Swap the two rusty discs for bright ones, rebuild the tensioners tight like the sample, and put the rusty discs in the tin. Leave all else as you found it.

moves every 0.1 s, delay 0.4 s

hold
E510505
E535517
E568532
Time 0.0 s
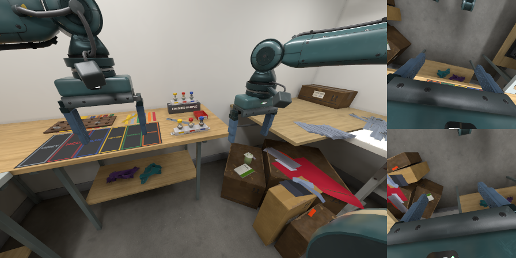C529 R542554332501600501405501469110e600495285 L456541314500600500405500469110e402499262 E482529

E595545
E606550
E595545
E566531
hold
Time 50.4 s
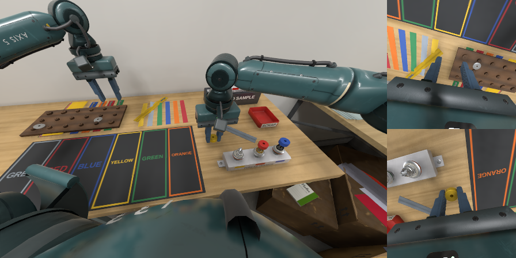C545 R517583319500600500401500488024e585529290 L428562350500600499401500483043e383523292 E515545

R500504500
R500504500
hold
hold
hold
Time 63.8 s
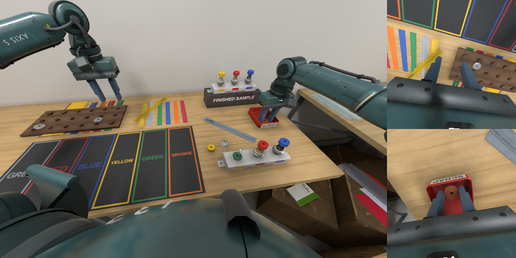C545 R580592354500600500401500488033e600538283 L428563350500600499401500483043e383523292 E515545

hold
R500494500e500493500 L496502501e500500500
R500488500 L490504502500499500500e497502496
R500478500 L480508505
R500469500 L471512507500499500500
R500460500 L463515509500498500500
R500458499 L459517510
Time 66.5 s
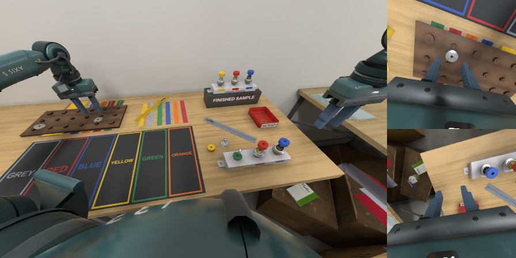C545 R595563315500600500401500488041e626526251 L396583358500600500402500478043e377532285 E515545

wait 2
L499507500
L498514500
L499520500
L499521500
L500518500
L500511501
L500505501
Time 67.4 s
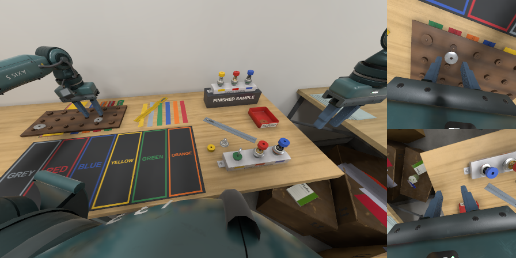C545 R595563315500600500401500488041e626526251 L396587358500600500402500479043e377533285 E515545

L500502500
hold
hold
hold
L500501500500500499460
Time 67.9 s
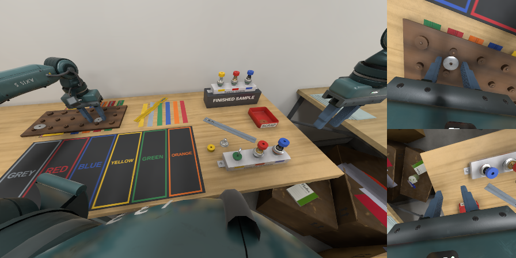C545 R595563315499600500401499488041e626526251 L395594358500600500402499479043e377534286 E515545

L500501500500500499460
L500501500501500500460
L501501501501500500466
hold
L500501500
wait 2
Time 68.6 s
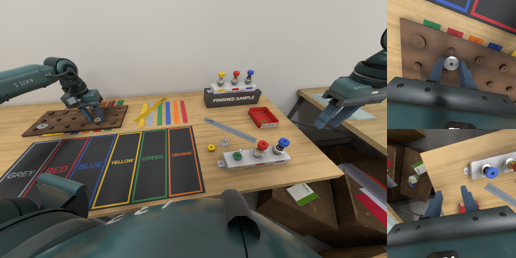C545 R595563315499600500401499488041e626526251 L395593358499600500402500478033e377534285 E515545

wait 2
L500495500
L501488499
L505479498
L512475495
L522479492499501500500
L533486488
L542490485500501500500e502494502
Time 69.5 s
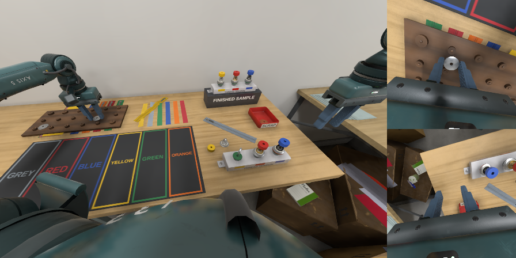C545 R595563315500600500401500488041e626526251 L396591358500600500402500478033e377534285 E515545

L547492482500501500500e503492504
L550492481
L550493481499501499500
L550493482499502499500
L550493482
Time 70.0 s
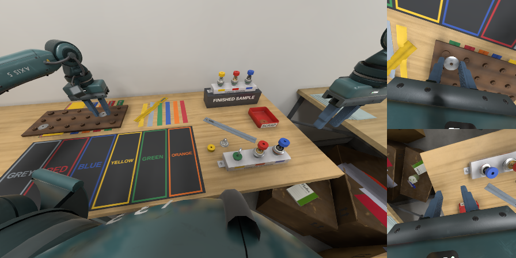C545 R595563315500600500401500488041e626526251 L413581352499600500402500480033e377532285 E515545

L549492482500501500500e514485518
L549492481500501500500e518482520
L549492482e521483522
L549493482500501500500e525482523
L550493482500502499500e529481523
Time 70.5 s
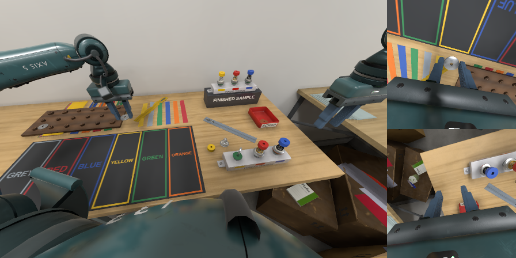C545 R595563315500600500401500488041e626526251 L437577343500600500402500482033e382527292 E515545

L550492482e533481523
L549492482499501500500
L549493482499501500500
L549493483500501499500
L549492482500501499500e544483515
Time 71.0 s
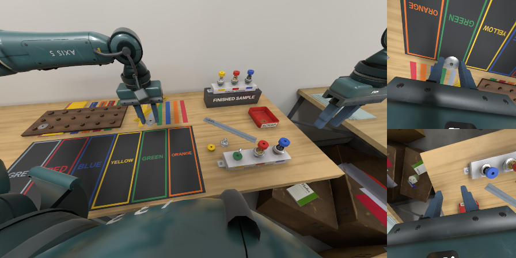C545 R595563315500600500401500488041e626526251 L464573332500600500401500484033e394517304 E515545

L550492482500501500500e547481512
L550492483
L550494482500502499500
L549495482
L549496483
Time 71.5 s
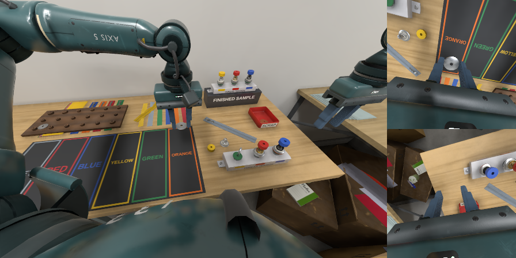C545 R595563315500600500401500488041e626526251 L494568321500600500401500486033e417507315 E515545

L549499483e550493498
L543501485
L535503488
L523508492
L512511496
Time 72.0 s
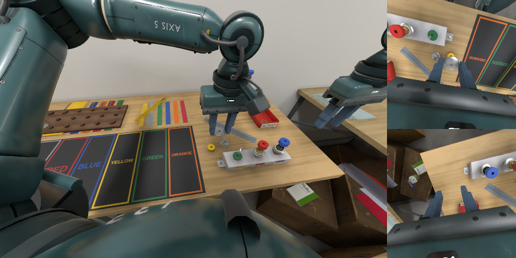C545 R595563315500600500401500488041e626526251 L522565311500600500401500488033e444502318 E515545

L505510498
L501507500
L500504500
L499502500
hold
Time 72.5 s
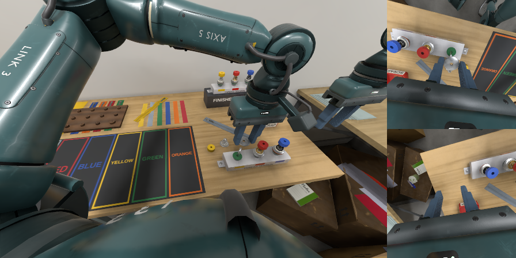C545 R595563315500600500401500488041e626526251 L535569306500600500401500488033e461502317 E515545

hold
hold
L500505501
L500510501
L500512500
L500510500
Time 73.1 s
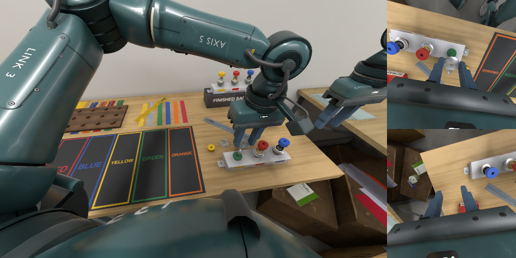C545 R595563315500600500401500488041e626526251 L535571305500600500401500488033e462503317 E515545

L500508500
L500506500
hold
hold
hold
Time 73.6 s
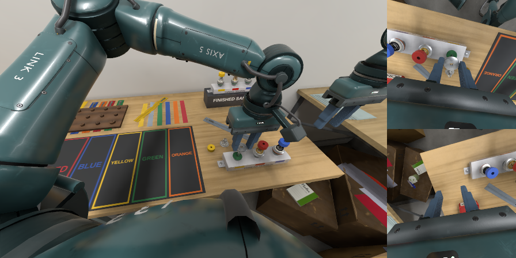C545 R595563315500600500401500488041e626526251 L535576306500600500401500488033e462505318 E515545

L500501500501500499500
L500503500501500497500
L499504500501500494500
L498504500501500493500
L499504500500500495500
L499504500
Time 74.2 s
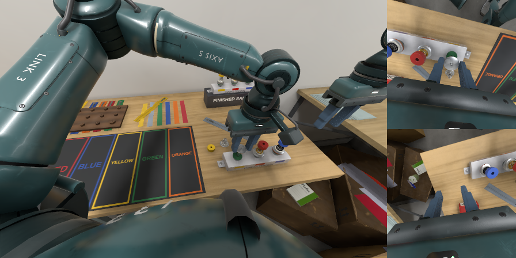C545 R595563315500600500401499488041e626526251 L535577306502600500401502488033e462506319 E515545

L499505500
L499505500
hold
hold
hold
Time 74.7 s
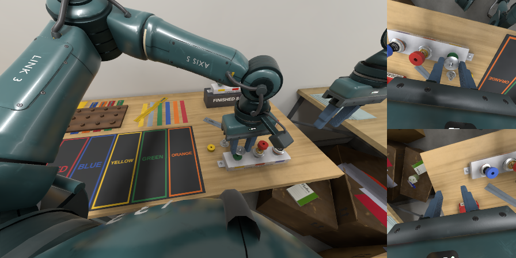C545 R595563315499600500401499488041e626526251 L535579306510599501401510488033e458507320 E515545

L499504500500500504500
L500508500499500507500
L500511500499500507500e515501497
L500511500500500505500
L501509501500500503500
L501507501500500501510
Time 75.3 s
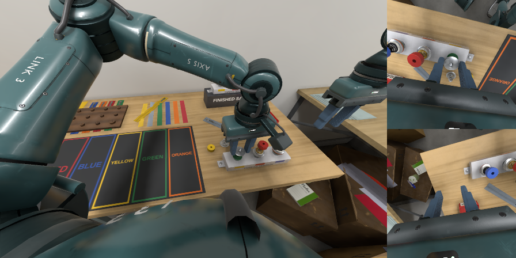C545 R595563315500600500401500488041e626526251 L535581306508600501401508488033e459508320 E515545

hold
hold
hold
hold
hold
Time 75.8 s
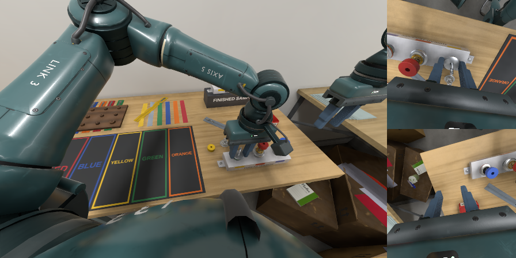C545 R595563315500600500401500488041e626526251 L536586306500600500401500488034e464509319 E515545

L500494500
L500486500
L500475500
R499500500500500500503 L499466500
R494500501 L495465501
R487501502 L489471503
R475501504 L479481508
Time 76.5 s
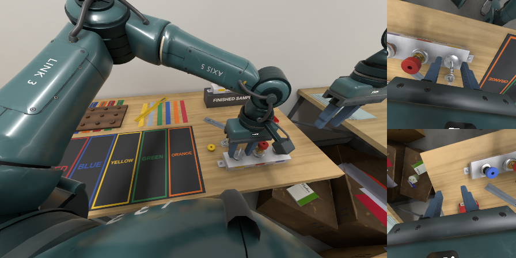C545 R595563315500600500401500488041e626526251 L536583306500600500401500488043e464508319 E515545

R464502505 L469490512
R455502506 L460495516500499500500e459497501
R450502507 L454497519e453500500
R447503507 L451498519e450504498
R447503507 L450499519499499500500e450507495
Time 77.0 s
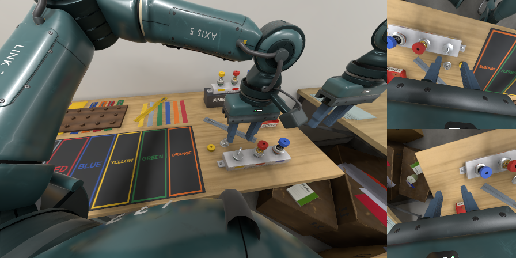C545 R589563316499600500401499488041e624526254 L530567308500600500401500488043e456502318 E515545

R448503507 L451499520e451508492
R448502508501500500500 L451499520
R449504508e468494526 L451499519
R452506507e467495524 L451499519500499501500
R460511505 L451498520
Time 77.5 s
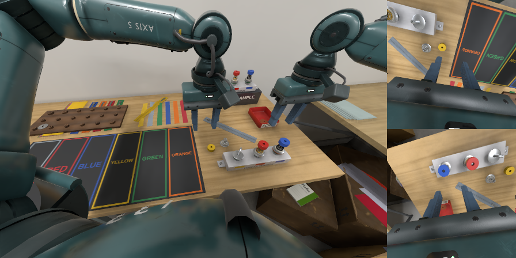C545 R563564320500600499401500488044e614524269 L506565318501600500401501487043e430503317 E515545

R469519504 L451498520
R480528503 L451498520
R489533502 L452498520500499500500e470513479
R496529500 L452499520e473512479
R499522500 L452499519e477513481
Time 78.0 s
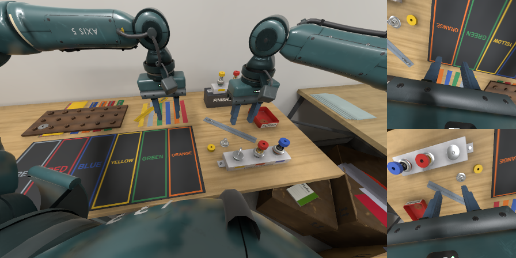C545 R537567325500600500401500488044e597522283 L479565329501600500401500485043e406510310 E515545

R500513500 L451498520501499501500e480513482
R500507500 L452498520e484512484
R501503500 L455498518e487510486
L461499516500499500500
R500501500 L473499511
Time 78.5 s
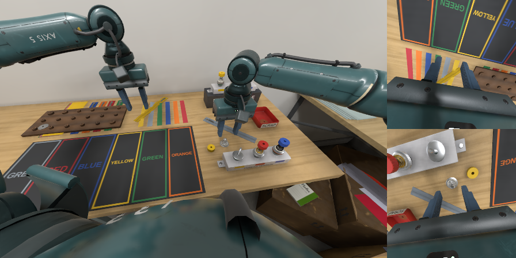C545 R531581325500600500401500488044e593529287 L455564339501600499401501484043e389518299 E515545

L484500507
L493500503
L498500501
hold
hold
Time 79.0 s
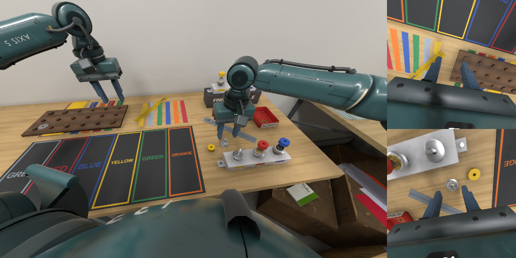C545 R531584325500600500401500488044e594530287 L430563349501600500401501483043e383523292 E515545

L500500500
hold
R500505500
R500512501
R500519501
R500523500
R500519500
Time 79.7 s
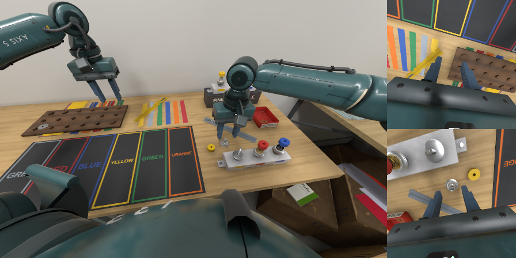C545 R531584325500600500401500488044e593530287 L428563350500600500401500483043e382524292 E515545

R499511500
R500504500
R500502500
hold
R500500500500500500460
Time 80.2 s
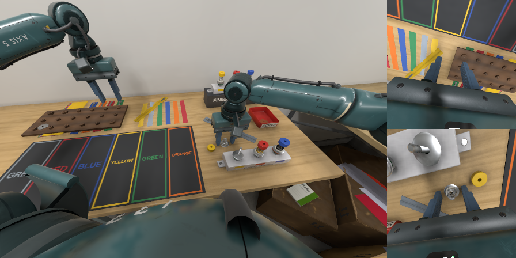C545 R531594326500600500401500488044e593535287 L428563350500600500401500483043e382524292 E515545

R500500500500500500460
R500500500500500500460
R500500500500500500465
hold
hold
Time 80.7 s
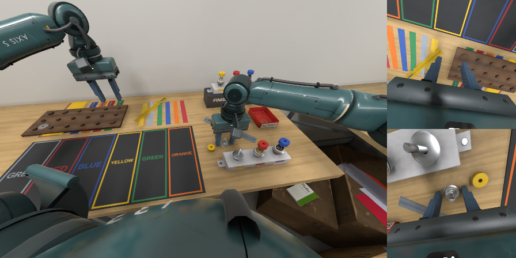C545 R531595326500600500401500488040e593536287 L428563350500600500401500483043e382524292 E515545

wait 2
R500496500
R500491500
R500483500e499488500
R500475500
R500467500
R501463500
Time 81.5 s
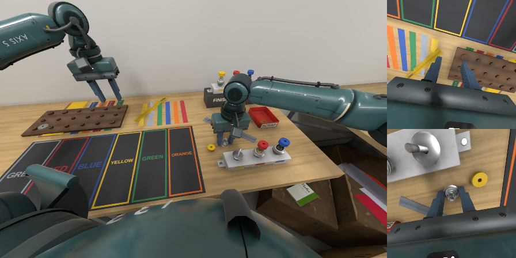C545 R530594326500600500401500488033e593536287 L428563350500600500401500483043e382524292 E515545

R501464497
R502469493
R503476488
R505483482e509488492
R507490475
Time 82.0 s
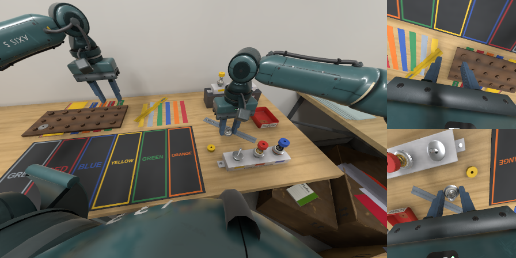C545 R531578326500600500401500488033e593528287 L428564350500600500401500483043e382524292 E515545

R509496470
R508499471
R506502476
R504506484
R503509490
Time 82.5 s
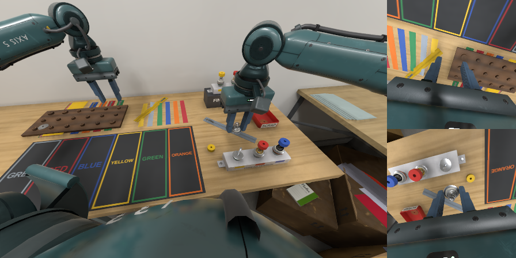C545 R533568316500600500401500488033e597522283 L428563350500600500402500483043e382524292 E515545

R501508496
R500505499
R500503500
R500502500
hold
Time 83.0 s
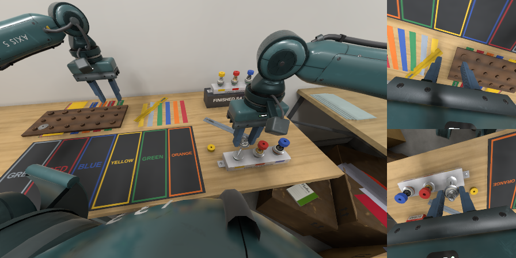C545 R536570306500600500401500488033e604523278 L428563350500600500401500483043e382524292 E515545

hold
hold
R500503500
R500506501
R500507501
R500507500
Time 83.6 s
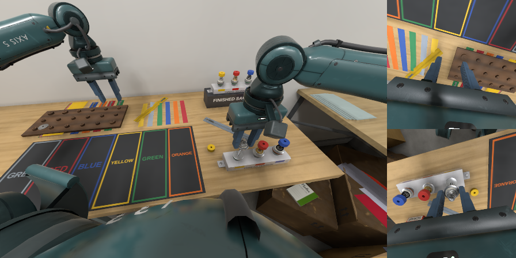C545 R536572306500600500401500488033e604524279 L428563350500600500401500483043e382524292 E515545

R500506499
R500505500
R500503500
R500501500
hold
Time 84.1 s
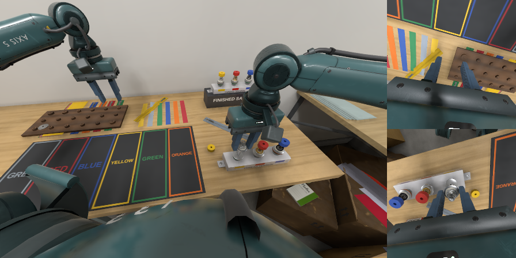C545 R535575306500600499401500488033e604525279 L428563350500600500401500483043e382524292 E515545

hold
R500501500500500502500
R500503500500500504500
R501504500499500506500
R501504501499500507500
R501504500
R500504500
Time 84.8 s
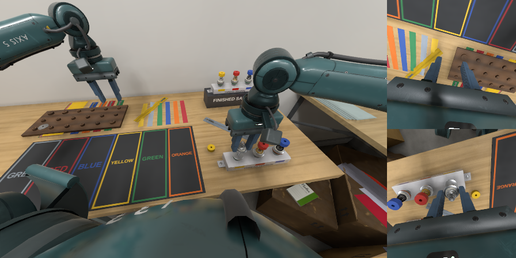C545 R536576306499600500401499488033e605526279 L428563350500600500401500483043e382524292 E515545

R500505500500500500500
R500505500
hold
hold
hold
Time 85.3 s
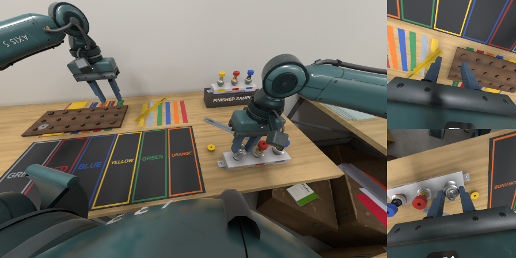C545 R536578306491600499401490488033e608530276 L428563350500600500401500483043e382524292 E515545

R500503500500500496500
R500506500501500493500
R500508500501500493500
R499509500501500496500
R500508500e496498502
R500506500500500499510e500497500
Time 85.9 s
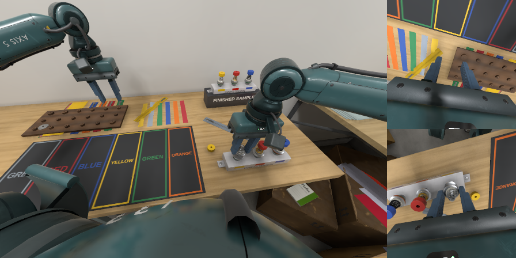C545 R536580306492600499401492488033e607530277 L428563350500600500401500483043e382524292 E515545

hold
hold
hold
hold
hold
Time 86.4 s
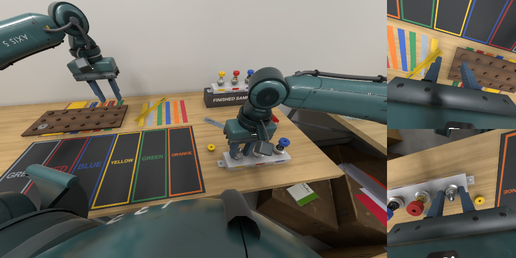C545 R536584306500600500401500488034e605529279 L428563350500600500401500483043e382524292 E515545

R500494500
R500487500
R499477500
R498470501500500500497
R492473505
R486482510
R476491516
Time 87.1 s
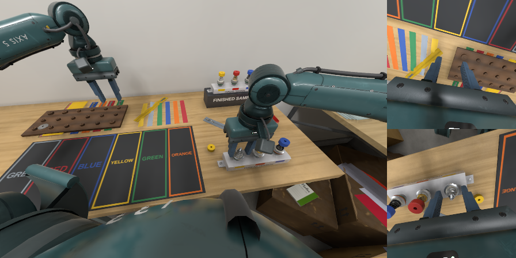C545 R536581306500600500401500488043e604528279 L428563350500600500401500483043e382524292 E515545

R469498521
R469507521
R474516518
R483525512
R490531507
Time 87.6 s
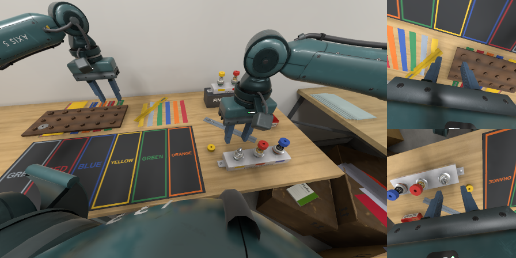C545 R529570310500600500401500488040e597522283 L428563350500600500401500483043e382524292 E515545

R496529503e497511503
R498523501
R500514500
R500508499
hold
